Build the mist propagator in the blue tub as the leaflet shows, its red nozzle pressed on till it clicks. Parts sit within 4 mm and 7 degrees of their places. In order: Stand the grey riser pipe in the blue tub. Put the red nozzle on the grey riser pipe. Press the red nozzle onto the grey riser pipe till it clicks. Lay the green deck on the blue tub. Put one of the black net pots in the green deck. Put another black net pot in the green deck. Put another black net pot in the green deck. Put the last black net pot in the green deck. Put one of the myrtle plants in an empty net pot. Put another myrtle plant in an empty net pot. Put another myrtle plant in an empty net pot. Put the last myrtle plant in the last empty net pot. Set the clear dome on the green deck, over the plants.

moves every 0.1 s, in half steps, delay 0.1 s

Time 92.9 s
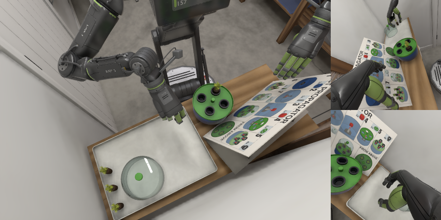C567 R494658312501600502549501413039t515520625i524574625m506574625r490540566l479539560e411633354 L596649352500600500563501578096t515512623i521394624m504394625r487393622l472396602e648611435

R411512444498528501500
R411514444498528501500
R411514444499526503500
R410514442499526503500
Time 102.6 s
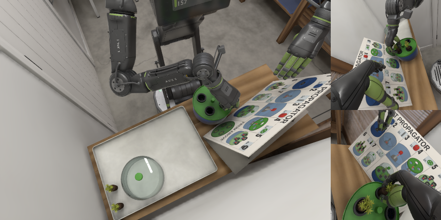C567 R546675327500600502584501446018t515531625i524565626m506564625r490541560l478540555e452651344 L596649352500600500563501578096t515512623i521394624m504394625r487393622l472396602e648611435

Rt500499500i500501500m500501500
Rt500497500i500503500m500504500
Rt500495500i500505500m500506500
Rt500491499i500508500m500509500r500500502l500500502
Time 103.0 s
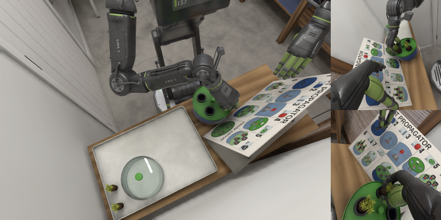C567 R546677328501600502584500446021t515529625i524565625m506565625r490541560l478540555e452651344 L596649352500600500563501578096t515512623i521394624m504394625r487393622l472396602e648611435

Rt500494499i500508500m500508500r500498503l500500503
Ri500503500m500506501r500499504
Rt500501500i500498500m500499501r500499503
Rt500501500m500496500l500500502
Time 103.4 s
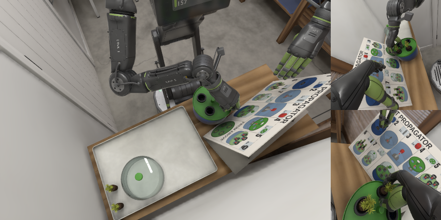C567 R546677328500600502584501446036t515522624i524573625m506574625r491540563l478540557e452651344 L596649352500600500563501578096t515512623i521394624m504394625r487393622l472396602e648611435

Rr500500502
Rl501499502
hold
R498496501
R498484501e501490490
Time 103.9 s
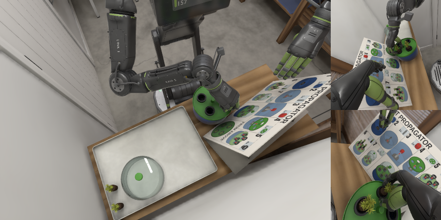C567 R546677328500600502584501446032t515523624i524570625m506571625r490540566l479539560e452651344 L596649352500600500563501578096t515512623i521394624m504394625r487393622l472396602e648611435

R498470501
R497446502
R497428502t500496500i500503500m500503500
R497432502
